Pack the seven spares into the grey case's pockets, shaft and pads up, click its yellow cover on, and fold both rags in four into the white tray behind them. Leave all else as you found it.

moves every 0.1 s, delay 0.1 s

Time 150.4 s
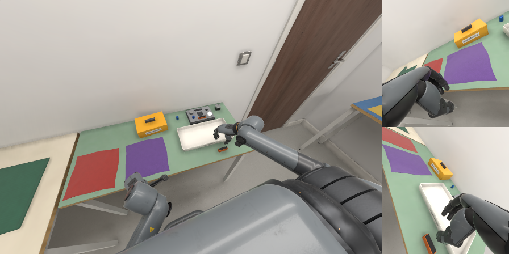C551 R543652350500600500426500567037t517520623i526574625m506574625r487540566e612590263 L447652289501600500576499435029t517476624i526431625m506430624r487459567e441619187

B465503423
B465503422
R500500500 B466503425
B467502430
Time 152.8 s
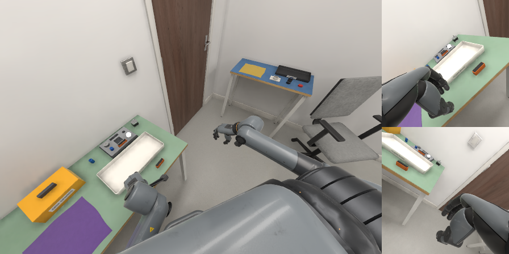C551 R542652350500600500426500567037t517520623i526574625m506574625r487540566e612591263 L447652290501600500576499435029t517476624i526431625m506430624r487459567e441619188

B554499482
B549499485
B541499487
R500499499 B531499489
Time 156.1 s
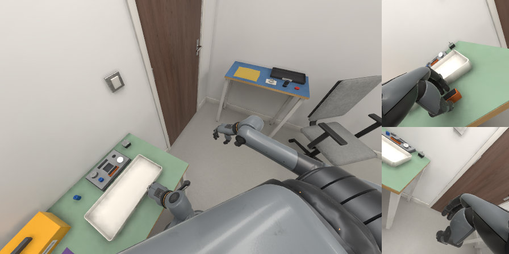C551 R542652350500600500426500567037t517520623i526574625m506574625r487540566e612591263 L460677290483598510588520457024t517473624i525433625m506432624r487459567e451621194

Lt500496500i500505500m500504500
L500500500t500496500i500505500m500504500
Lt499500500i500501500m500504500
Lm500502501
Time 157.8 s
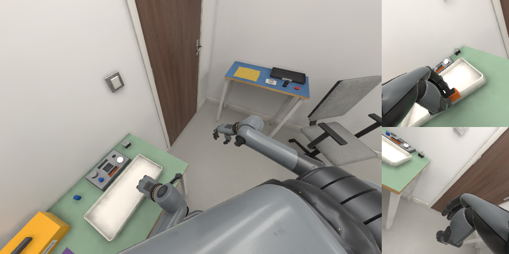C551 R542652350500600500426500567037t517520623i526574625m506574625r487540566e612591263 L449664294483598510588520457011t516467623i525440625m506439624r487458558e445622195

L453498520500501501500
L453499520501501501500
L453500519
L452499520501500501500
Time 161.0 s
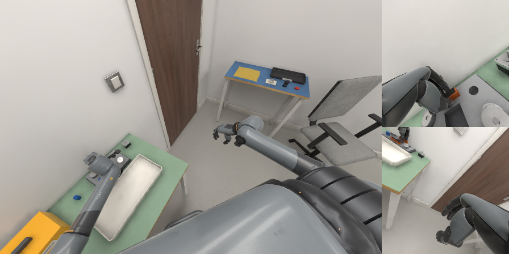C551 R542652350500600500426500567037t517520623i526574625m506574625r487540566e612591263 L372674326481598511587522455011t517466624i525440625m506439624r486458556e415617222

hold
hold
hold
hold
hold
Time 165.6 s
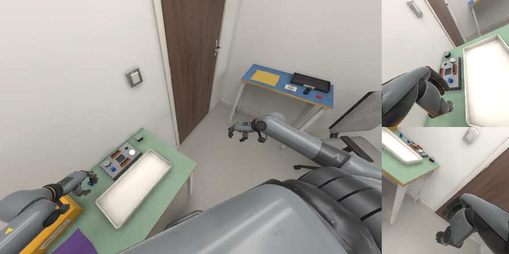C551 R565652354500600500418500557041t517518623i526576625m506576625r487540566e618579263 L389652289500600501494501400024t517474623i525433624m506433624r487459566e387573181

R499499500 B500500563
B500500568
L500500499 B500500573
B500500577
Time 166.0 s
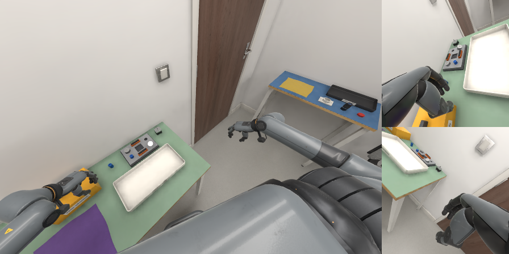C551 R565652354500600500418500557041t517518623i526576625m506576625r487540566e619579260 L389652289500600501494501400024t517474623i525433624m506433624r487459566e386573184

R500500500 B500500580
B500500582
R499500500 B500500583
B500500584
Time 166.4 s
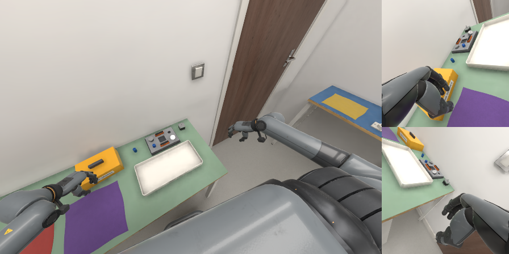C551 R565652354500600500418500557041t517518623i526576625m506576625r487540566e619579260 L389652289500600501494501400024t517474623i525433624m506433624r487459566e386573184

B500500584
B500500581
B500500579
B500500577
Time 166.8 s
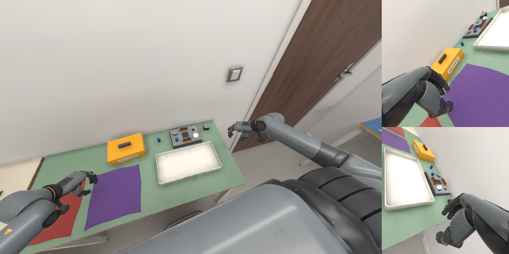C551 R564652354500600500418500557041t517518623i526576625m506576625r487540566e618579264 L389652289500600501494501400024t517474623i525433624m506433624r487459566e387573180

B500500573
R501500500 B500500568
B500500561
B500500556
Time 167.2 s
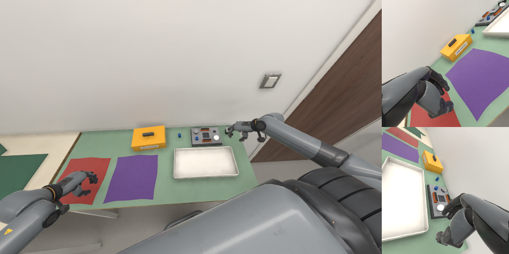C551 R565652354500600500418500557041t517518623i526576625m506576625r487540566e619579261 L389652289500600501494501400024t517474623i525433624m506433624r487459566e387573183

B500500549
R501500499 B500500542
L500500501 B500500535
B500500526
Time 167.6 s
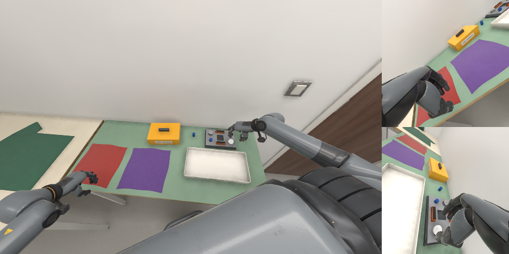C551 R565652354500600500418500557041t517518623i526576625m506576625r487540566e619579262 L389652289500600501494501400024t517474623i525433624m506433624r487459566e387573182

B500500518
R502500500 L501500501 B500500510
hold
hold
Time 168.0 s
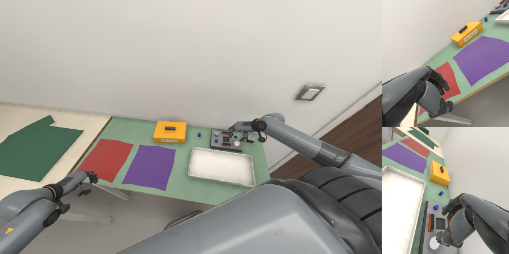C551 R565652354500600500418500557041t517518623i526576625m506576625r487540566e618579263 L389652289500600501494501400024t517474623i525433624m506433624r487459566e387573181

R500500500
hold
hold
R502498500504500499500
R504495499508500497500
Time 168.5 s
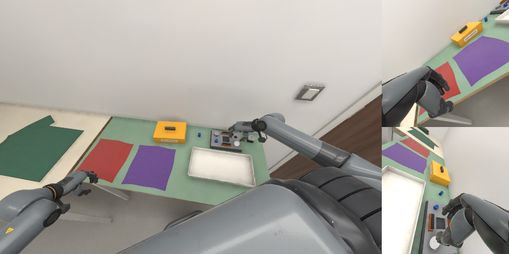C551 R565652354500600501418500557041t517518623i526576625m506576625r487540566e618579263 L389652289500600501494501400024t517474623i525433624m506433624r487459566e387574181

R505496498512501496500
R506498498515501496500
R507500498516501495500
R508503498517500494500
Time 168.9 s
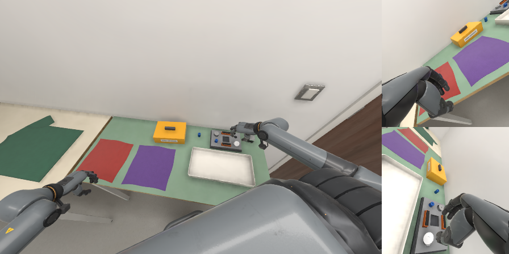C551 R567650354505598517419494558042t517518623i526576625m506576625r487540566e619579255 L389652289500600501494501400024t517474623i525433624m506433624r487459566e387574181

R507512499517500495500
R506521499516501495500
R505530498512501496500
R502534498507500497500
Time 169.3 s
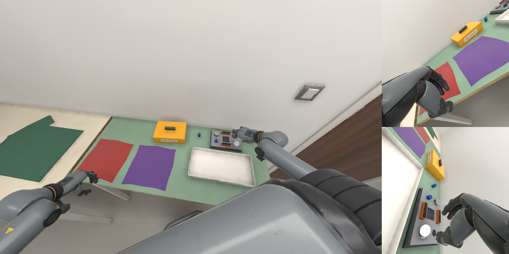C551 R571655355512591540418486556042t517518623i526576625m506576625r487540566e613588244 L389652289500600501494501400024t517474623i525433624m506433624r487459566e387574181

R501529500504500499500
R500520501 L500500500
R500511500500500500500
hold
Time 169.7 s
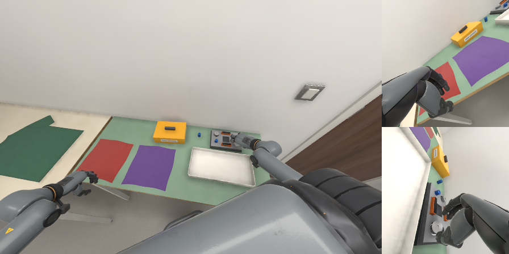C551 R572667355514587547418484555042t517518623i526576625m506576625r487540566e608595242 L389652289500600501494501400024t517474623i525433624m506433624r487459566e387573181

hold
hold
R501504502
R503509504
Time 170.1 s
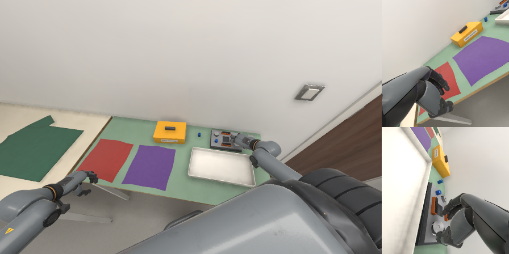C551 R571668355514587547418484555042t517518623i526576625m506576625r487540566e608595242 L389652289500600501494501400024t517474623i525433624m506433624r487459566e387573181

R503512506
R503512506t500503500i500497500m500497500
R502509505t500508500i499491500m500492500
R501507502t500512500i499488500m500488500
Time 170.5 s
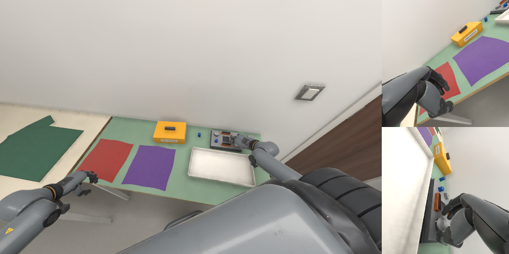C551 R573673357515587547418484555038t517520623i526574625m506574625r487540566e608596245 L389652289500600501494501400024t517474623i525433624m506433624r487459566e387573181

R500503501t500502500i500497500m500498500 L500500500
Rt501505499i500498499m500499499
Rt502512497i500495498m500497498r500500497
Rm500495498
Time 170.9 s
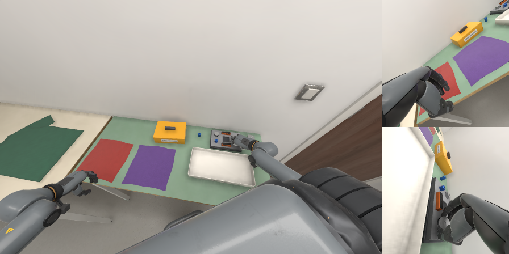C551 R573674358515587547418484555026t517526623i525568625m506568624r487540566e608597247 L389652289500600501494501400024t517474623i525433624m506433624r487459566e387573181

Rt501508498i500496499m500497499r500500497
Rt501510498i500495499m500496499r500500497
hold
Rt501512498i499493499m500495499r500500497
Rt501512497m500494498r500500497
hold
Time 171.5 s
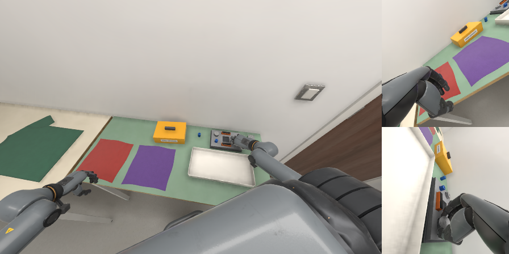C551 R573674358515587547418484555024t517527623i525568624m506567624r487541561e608597247 L389652289500600501494501400024t517474623i525433624m506433624r487459566e387574181

R499500501499500501500i499493498r500501498
R500499502494500502500
R500499504488500503500
R500499505484500504500t501514497m500495499r500501499e516478532
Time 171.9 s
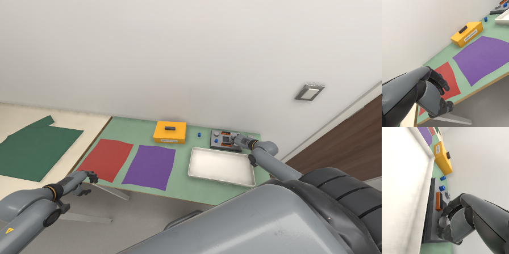C551 R573674358513589544418485556023t517527623i525567624m506566624r487541558e609595249 L389652290500600501494501400024t517474623i525433624m506433624r487459566e387574181

R500500506482500505500e515475537
R501501507482500506500t501516496i499493499m500495499r500501499
R502501507482501506500t502517495i499492498m500494498
R502500506483501505500t502517494i499490497m500493497
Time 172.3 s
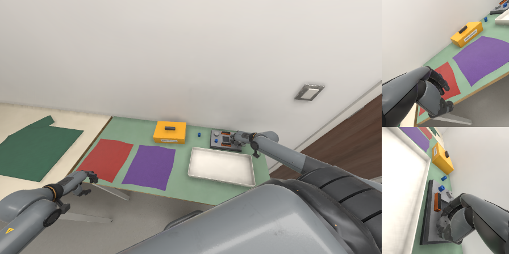C551 R573674359507598520419494558022t516528623i525567624m506565624r486542557e615585264 L389652290500600501494501400024t517474623i525433624m506433624r487459566e387574181

R501500505484500504500t502517495
R501500504488500503500
R501500503493500502500t502514496i499492498m500495498
R500500501496500502500t502512497i500493499m500496499
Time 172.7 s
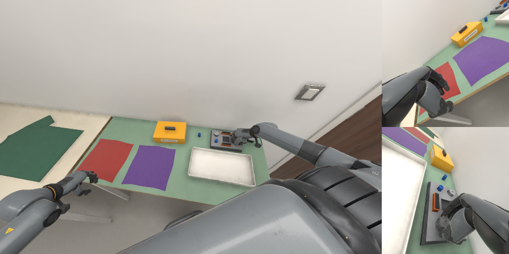C551 R573675360501600497420502559021t516528623i525566624m506565624r486543557e614583275 L389652289500600501494501400024t517474623i525433624m506433624r487459566e387573181

R500500500
Rt501511497i500493498
hold
R500500500
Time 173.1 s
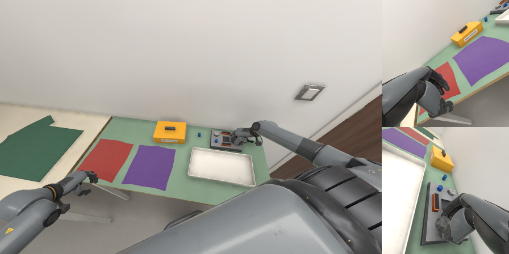C551 R573675360499600494419503559022t516528623i525567625m506565624r486543557e613584276 L389652289500600501494501400024t517474623i525433624m506433624r487459566e387573181

R500501500
R500502500t501508498i500495499m500497499
R500502500t500503500i500498500m500499500
Rt500499500i500501500m500501500
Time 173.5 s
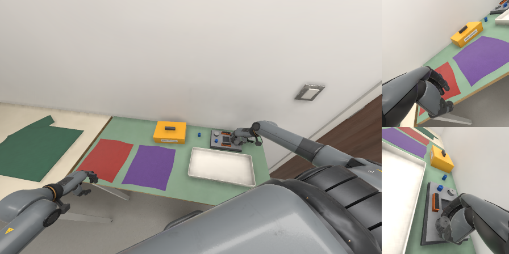C551 R573675361499600494419503559022t516528623i525567624m506565624r486543557e613584276 L389652289500600501494501400024t517474623i525433624m506433624r487459566e387573181

Ri500502500m500502500
Rt500499499i500503500m500503500
Rt500499499i500503500m500503500 L500500500
Rt500495500i501507500m500507501r500499502
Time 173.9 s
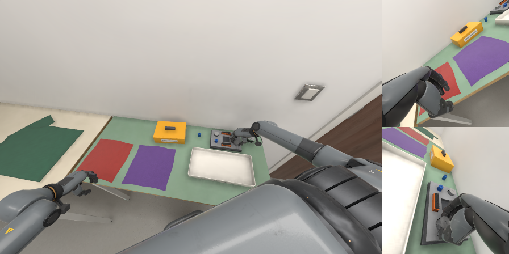C551 R573675361499600494420503559025t516525623i525568624m506566624r486543557e613584276 L389652290500600501494501400024t517474623i525433624m506433624r487459566e387573181

R499501500t501495501i501508501m500508501r500499505
Ri501507501m500508501r500498506
Ri500505500m500507501r500498506
Rm500505501r500499505
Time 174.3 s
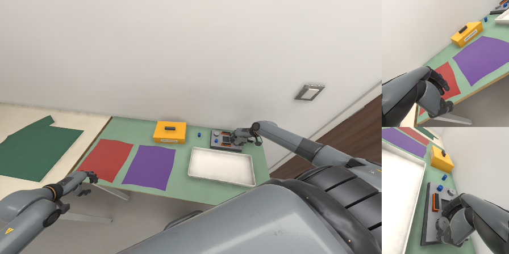C551 R573675361499600494420503559037t516520623i526574625m506573624r487541561e613584276 L389652289500600501494501400024t517474623i525433624m506433624r487459566e387573181

Ri500502500
R500499500i500498500r500500502
R497490501i500497500m500504502
R491480503500499500500t500503500i500498500m500499501
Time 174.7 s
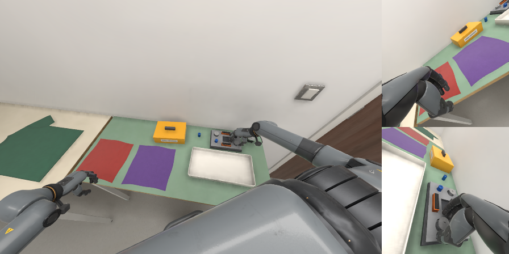C551 R573675361499600494420503559040t517520624i526577625m506576624r487540566e613584276 L389652289500600501494501400024t517474623i525433624m506433624r487459566e387573181

R479478507501497499500i500496500m500495500
R466482511501496500500i500496500m500494499
R457488514501495500500t500504499i500498500m500497499
R453495515501495500500t500501500i500499500m500498500 L500500501
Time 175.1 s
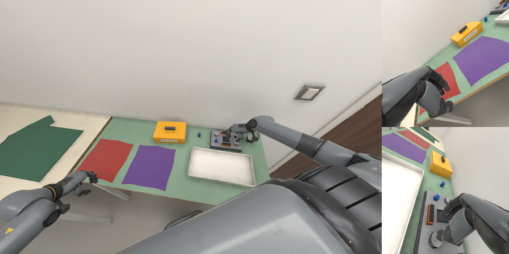C551 R564667364500600495417503556034t517523624i526572624m506573625r487540566e614581279 L389652289500600501494501400024t517474623i525433624m506433624r487459566e387573181

R453498516501495500500t500503500i500499500m500498500
R453499516501495500500t501507499i500496500m500495499r500500498
R453500515501495500500t500498500i500499500m500499500r500500501
R453500514502495500500m500501500r500500501
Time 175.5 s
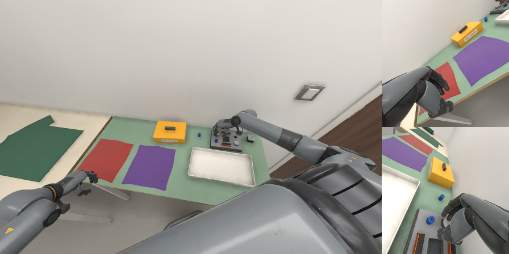C551 R547665369501600496414502551029t517525623i526571624m506571625r487540566e606588288 L389652289500600501494501400024t517474623i525433624m506433624r487459566e387573181

R453501515502494501500
R454503515501495501500
R461507512501496500500
R469509509501497500500
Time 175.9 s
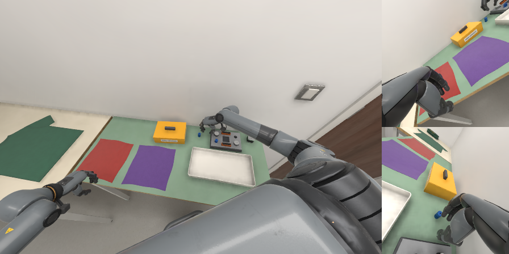C551 R523666377500600498410501543031t517523623i526570624m506571624r487540567e593595298 L389652289500600501494501400024t517474623i525433624m506433624r487459566e387573181

R480512506501498500500
R490512503501499500500
R496508501
hold
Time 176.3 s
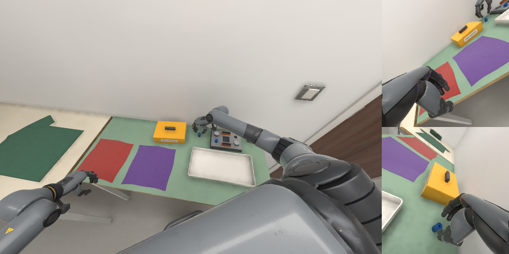C551 R514671380501600499408501539031t517523623i526570624m506571624r487540567e585598302 L389652289500600501494501400024t517474623i525433624m506433624r487459566e387573181

hold
hold
R502505499501499500500
R502510499
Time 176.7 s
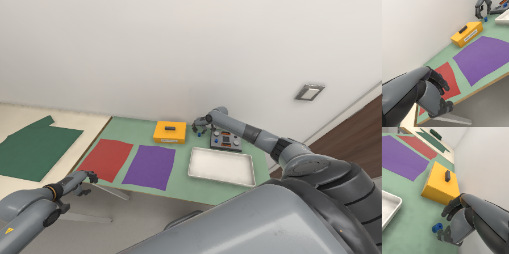C551 R514672380501600499408501539031t517523623i526570624m506571624r487540567e584598302 L389652289500600501494501400024t517474623i525433624m506433624r487459566e387573181

R501512499
R500511500t500502500i500498500m500497500
R500509500t500505500i500496500m500495500
R500507500i500496500m500495500
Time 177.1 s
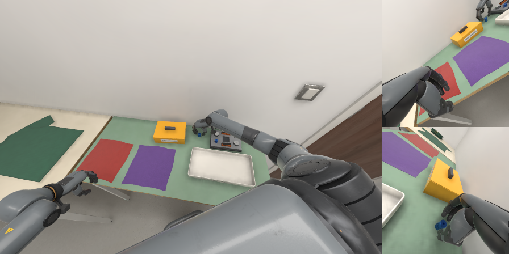C551 R514677379501600500408501539029t517524623i526569624m506569624r487540567e583600302 L389652289500600501494501400024t517474623i525433624m506433624r487459566e387573181

Rt500504500i500496500m500495500
R500501500t500503500i500496500m500495500
Rt500503500i500496500m500495500
Rt500503500i500495500m500495500
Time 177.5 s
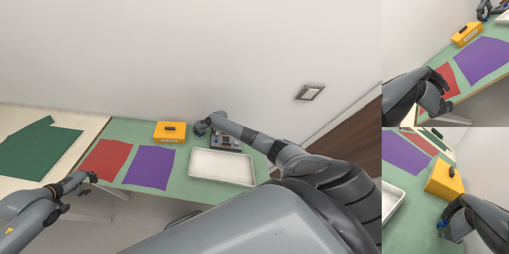C551 R514678380501600500408501539019t517528623i525565625m506563625r487540567e582600302 L389652289500600501494501400024t517474623i525433624m506433624r487459566e387573181

Rt500504500i500495500m500495500
Rt500499500i500499500m500499500
Rt501507498i500498499m500498498r500500499
Rt502515496i500494498m500495497r500500497
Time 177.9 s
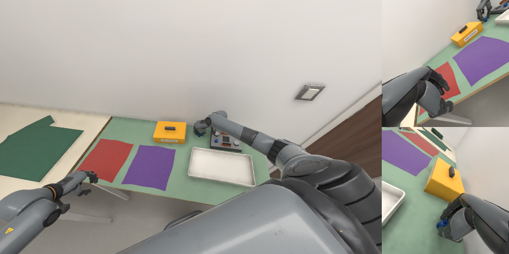C551 R514678380500600500408501539015t517529624i525561625m506559625r487540567e582600302 L389652289500600501494501400024t517474623i525433624m506433624r487459566e387573181

R501500500t502520494i499491497m500492496
Rt502517494r500500497
R501498500t502518494i499489496m500491496r500500497
R501488499500501500500t502517494r500500497
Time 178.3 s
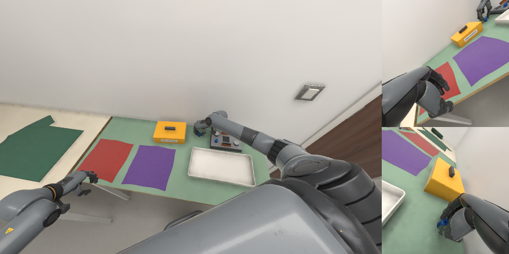C551 R514678380501600500408501539011t517533623i525562625m506559624r487540563e582600302 L389652289500600501494501400024t517474623i525433624m506433624r487459566e387573181

R505477499500502500500r500500497
R518470498500506500500r500500497
R532469497500512500500
R542478495500515501500r500501498
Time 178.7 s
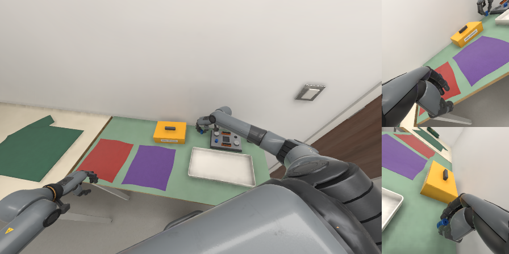C551 R520668379501600500411501545011t517532623i525561624m506558624r487540559e589597300 L389652289500600501494501400024t517474623i525433624m506433624r487459566e388573181

R547488495500517501500
R549496495500518501500
R550499496501519500500m500492497r500501499
R550501495501518500500
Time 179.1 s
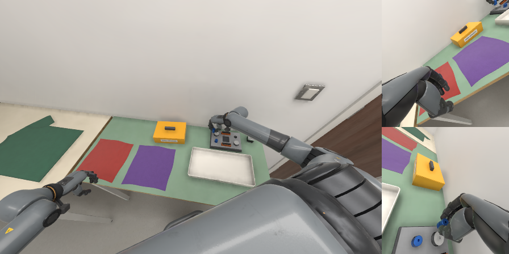C551 R540663377500600500426499567011t517532623i525561624m506558624r487541558e601593289 L389652289500600501494501400024t517474623i525433624m506433624r487459566e387573181

R548501494500518501500
R549501495500518500500 L500500499
R548503495500517500500
R543506495501516500500
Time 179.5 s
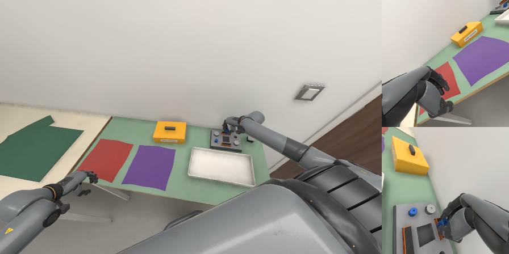C551 R561663375499600501446499584011t517532623i525561624m506558624r487542557e609590278 L389652289500600501494501400024t517474623i525433624m506433624r487459566e387573181

R536510496501514500500
R524513498500509500500
R512514499500504500500
R504509500
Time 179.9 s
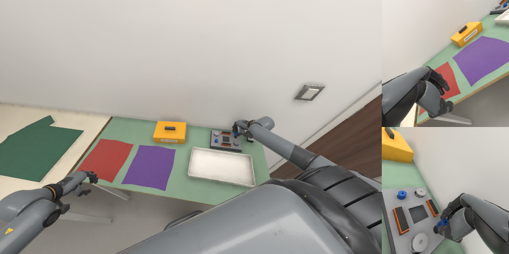C551 R575668374498600502462498592011t517532623i525561624m506558624r487542557e610592270 L389652289500600501494501400024t517474623i525433624m506433624r487459566e387573181

R501503500500501499500
hold
L500500500
hold
